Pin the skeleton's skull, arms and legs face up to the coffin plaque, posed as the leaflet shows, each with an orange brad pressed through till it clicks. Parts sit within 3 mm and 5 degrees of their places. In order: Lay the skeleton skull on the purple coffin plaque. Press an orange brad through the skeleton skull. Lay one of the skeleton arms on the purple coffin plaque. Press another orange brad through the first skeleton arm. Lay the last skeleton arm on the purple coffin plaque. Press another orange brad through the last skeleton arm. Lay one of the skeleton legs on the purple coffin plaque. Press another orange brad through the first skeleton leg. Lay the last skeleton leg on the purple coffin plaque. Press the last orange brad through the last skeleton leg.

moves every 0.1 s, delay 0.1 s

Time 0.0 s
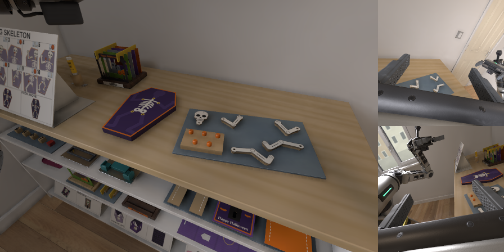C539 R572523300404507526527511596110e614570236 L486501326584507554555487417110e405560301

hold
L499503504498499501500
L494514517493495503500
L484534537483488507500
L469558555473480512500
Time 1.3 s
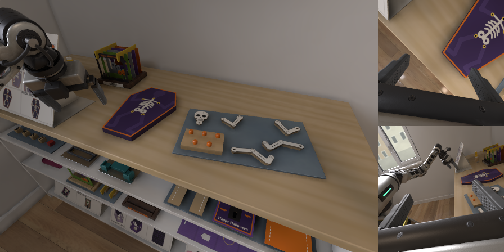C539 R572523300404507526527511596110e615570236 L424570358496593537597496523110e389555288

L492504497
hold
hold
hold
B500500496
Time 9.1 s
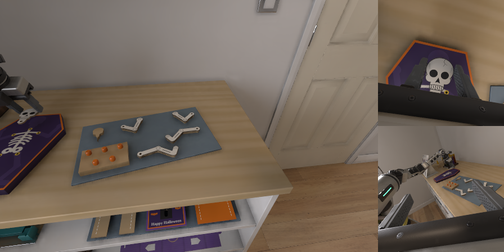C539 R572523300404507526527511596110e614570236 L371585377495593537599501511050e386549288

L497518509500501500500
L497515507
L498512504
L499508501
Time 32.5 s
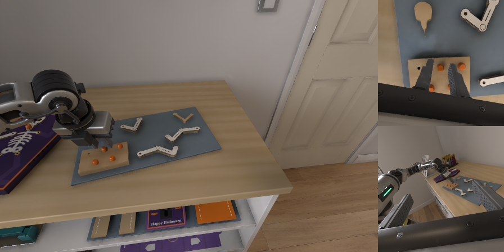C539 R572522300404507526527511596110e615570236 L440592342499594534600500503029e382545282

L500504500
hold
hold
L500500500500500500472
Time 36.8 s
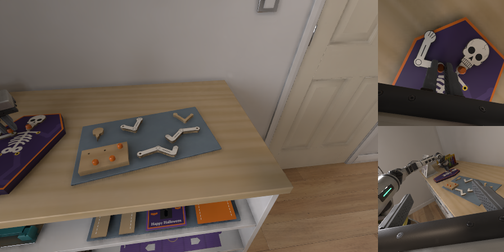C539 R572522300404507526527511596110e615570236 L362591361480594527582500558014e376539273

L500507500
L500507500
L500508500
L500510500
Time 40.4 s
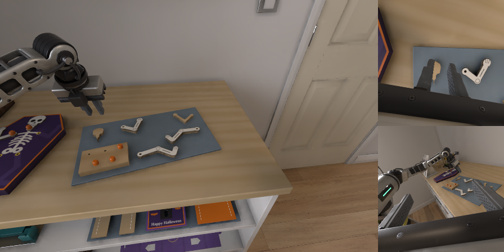C539 R572523300404507526527511596110e614571236 L431582370497594534600500508026e392547294

L552505507501512499500
L545509506500511499500
L529513504500508500500
L514515502
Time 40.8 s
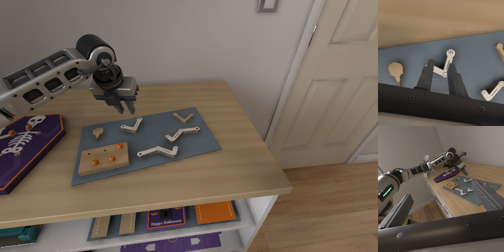C539 R572523300404507526527511596110e614570236 L451583372503594535600500492026e403549303

L504511501
L501505500
hold
hold
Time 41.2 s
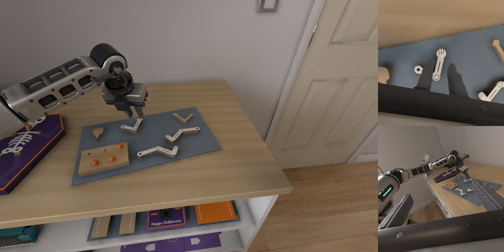C539 R572523300404507526527511596110e615570236 L457588373504594535599500487026e405551304

hold
L499509500500501500500
L499516501
L499517501
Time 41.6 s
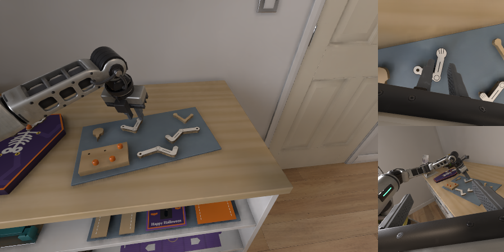C539 R572523300404507526527511596110e614570236 L457591373504594534599500486026e404551304

L500513501
L500509500
L500504500
hold
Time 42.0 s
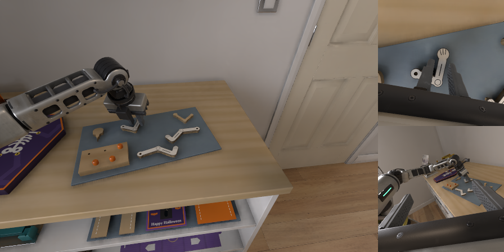C539 R572523300404507526527511596110e614570236 L457596373504594534599500486026e404554303

hold
L500500500500500500475
hold
hold
hold
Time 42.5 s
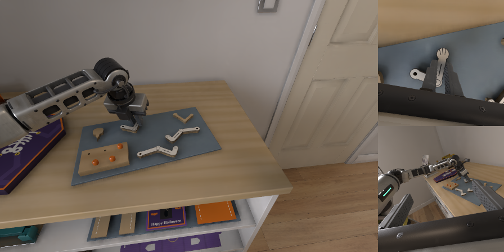C539 R572523300404507526527511596110e614570236 L457596373505594535599500486015e404554303

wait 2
L500492500
L499482500
L493472499
L484469497
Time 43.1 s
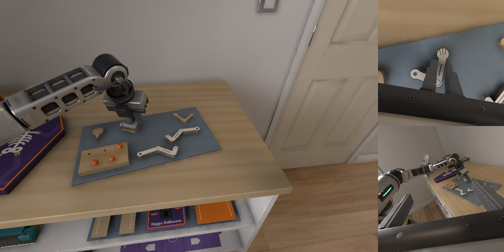C539 R572523300404507526527511596110e614570236 L457592373505594535599500486015e404552303

L470476496500501500500
L458486495
L451495494
L450499493500501500500
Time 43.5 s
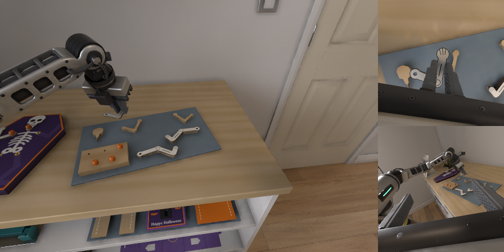C539 R572523300404507526527511596110e614570236 L445582372505594535599500486015e397548299

L449500493
L449500493499501500500
L449500493499501500500
L450500494500501500500
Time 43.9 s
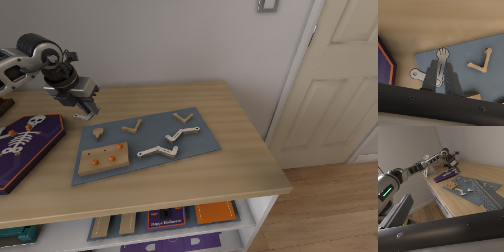C539 R572523300404507526527511596110e614570236 L425582369505594535599500484015e386544288

L450501493
L451503493500501500500
L459510495
L469518496
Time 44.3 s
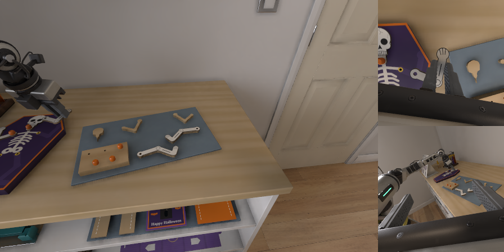C539 R572523300404507526527511596110e614570236 L401582366506594534598500483015e379540279

L482519498500500501500
L493516499
L498510499
L499504500
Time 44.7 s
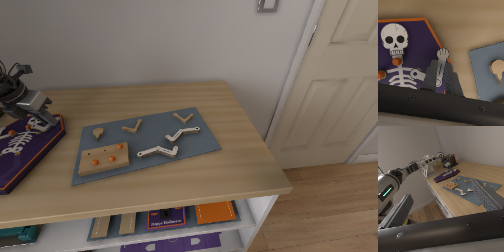C539 R572523300404507526527511596110e615570236 L392590366506594534598500482015e378540276

L500501500
hold
hold
hold
L501504500
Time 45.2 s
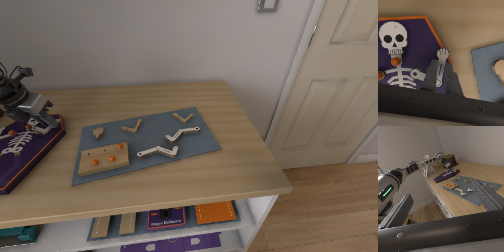C539 R572523300404507526527511596110e614570236 L392591365506594534598500482015e377540275

L501508500
L501510500
L500508500
L500505500
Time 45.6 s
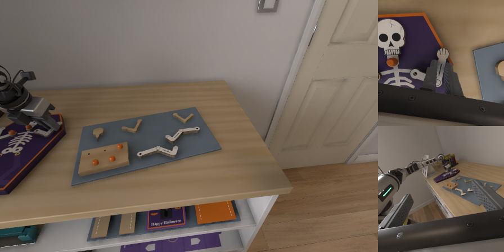C539 R572523300404507526527511596110e614570236 L392594365506594534598500482015e378541275

hold
hold
L500501500499501499510
hold
L501501500500500500500
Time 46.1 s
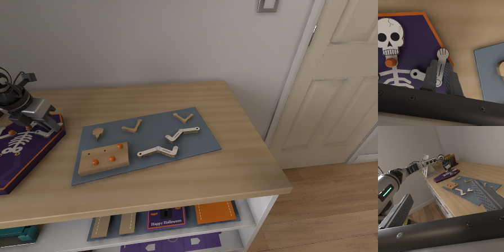C539 R572523300404507526527511596110e614570236 L392595365506594534598500482025e378541276

hold
hold
hold
L500493500
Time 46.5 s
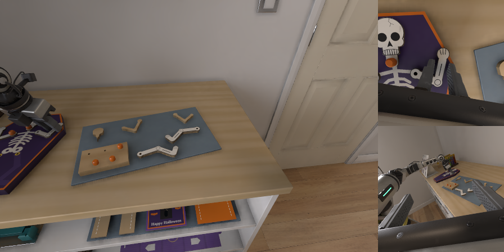C539 R572523300404507526527511596110e614570236 L392595365506594534598500482025e378541276

L502484499500500500504
L507473496
L514469490500498500500
L525476481500496500500
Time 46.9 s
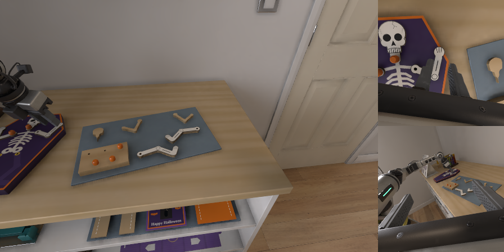C539 R572523300404507526527511596110e614570236 L394587364506594534598500482029e377539275

L535487474500495500500
L540496471499494500500
L542499470499494499500
L542500470500494499500
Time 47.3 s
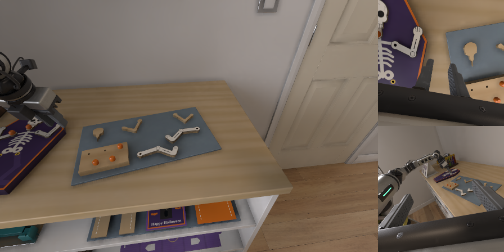C539 R572523300404507526527511596110e614570236 L407581354503594534599500489029e375536270

L541500470500494500500
L541500470499494500500
L541500471499494499500
L537503474499494499500
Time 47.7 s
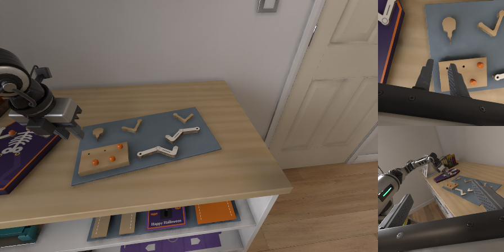C539 R572523300404507526527511596110e614570236 L427581339500594534600500499029e375535270

L530507478499495500500
L520512486499497500500
L510513493
L504509497
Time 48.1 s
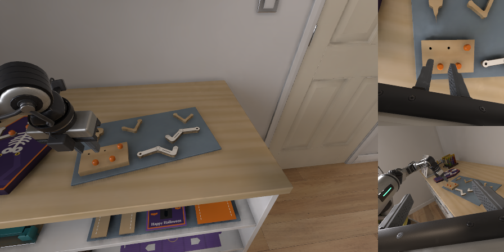C539 R572523300404507526527511596110e614570236 L438585331498594534600500506029e377540275

L501504499
hold
hold
hold
L500508500
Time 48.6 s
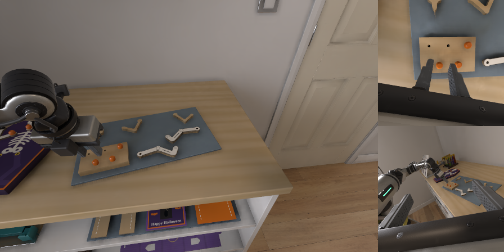C539 R572523300404507526527511596110e614570236 L439586330498594533600500506029e378541276

L500516500501499500500
L499517500
L500514500
L500508500
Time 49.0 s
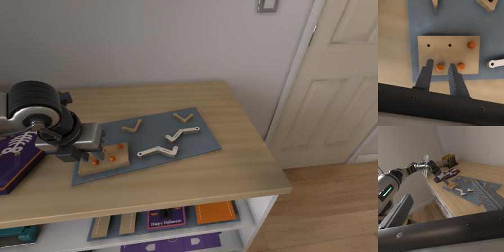C539 R572523300404507526527511596110e614570236 L438591330498594534600500506029e377541275

L500504500
hold
hold
L500500500500500500472
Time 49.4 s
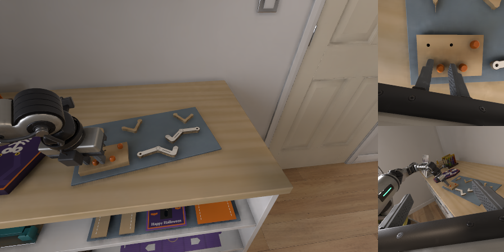C539 R572523300404507526527511596110e614570236 L438594331498594534600500506029e377542275

hold
hold
hold
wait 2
L500493500
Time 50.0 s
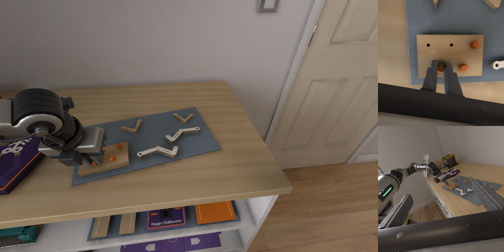C539 R572523300404507526527511596110e614570236 L438594331498594534600500506014e377542275

L499486501e500493501
L497479502
L492476505
L478480511500496500500
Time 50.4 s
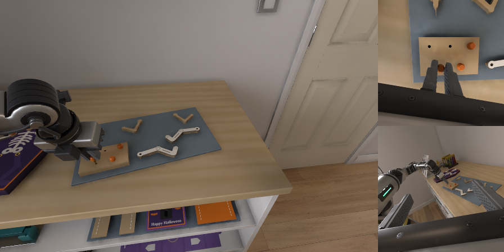C539 R572523300404507526527511596110e614571236 L438589331498594534600500506014e377540275

L465486518500492500500
L458492523500490500500
L455497525500490500500
L454500524500490500500
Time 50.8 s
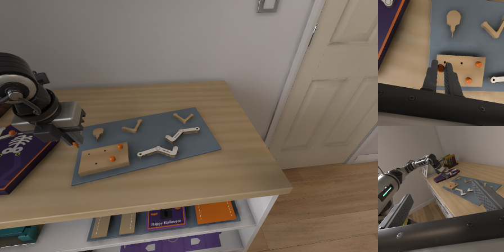C539 R572523300404507526527511596110e614571236 L425582338495594534599500516014e375536271

L454500524500490500500
L454500524500491501500
L454500525501491501500
L454500525501490501500
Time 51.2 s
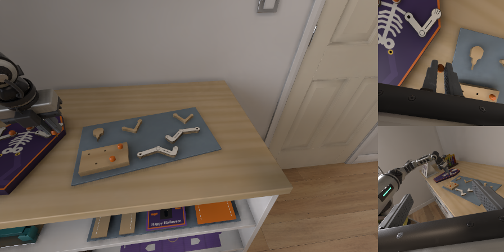C539 R572523300404507526527511596110e614571236 L405582349490594532595500530014e374535269

L455501524500490500500
L460505521500491500500
L467509517501492501500
L479512511501495501500
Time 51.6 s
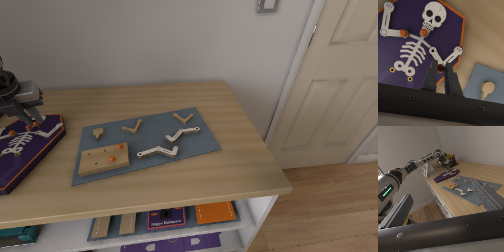C539 R572523300404507526527511596110e614571236 L386583359486594530590499543014e376538273

L490513506
L497509503
L500504500
L501502500500499500500
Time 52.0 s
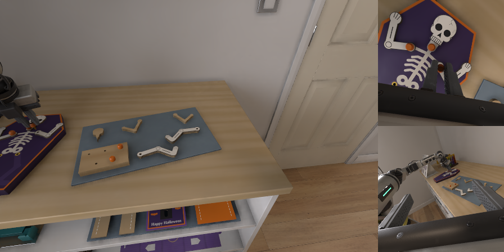C539 R572523300404507526527511596110e614571236 L380588363484594530588500547014e377540275

L500501500
hold
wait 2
L500501499
L501503499
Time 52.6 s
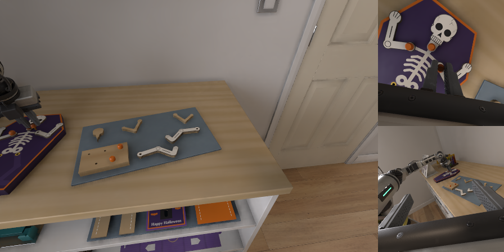C539 R572523300404507526527511596110e614571236 L380588363484594530588500548014e377540275

L501504500
L500504500
L500504500
L500504500
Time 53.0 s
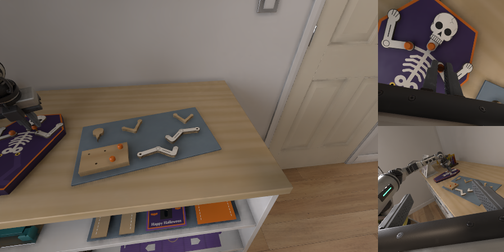C539 R572523300404507526527511596110e614571236 L380589363484594530588500548014e377540275

L500506500
L500507500
L500507500
L500507500
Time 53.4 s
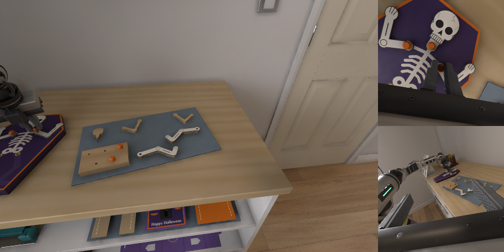C539 R572523300404507526527511596110e614571236 L380592363484594530588500548014e377540275

L500507500
L500508500
L500510500499501500500
L500511500
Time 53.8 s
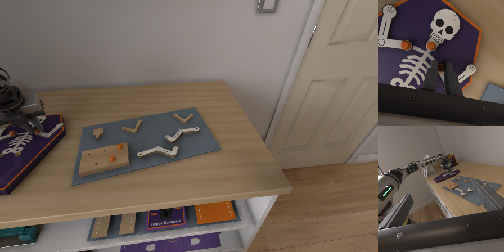C539 R572523300404507526527511596110e614571236 L380593363484594531588499548014e377540275

hold
L500511500
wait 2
L500507500
L500503500
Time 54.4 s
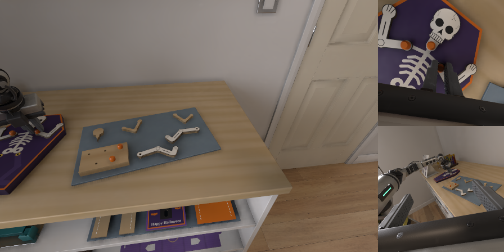C539 R572523300404507526527511596110e614571236 L380594363484594531588499548014e377541275

L500500500
L500498500
L500497500
hold
hold
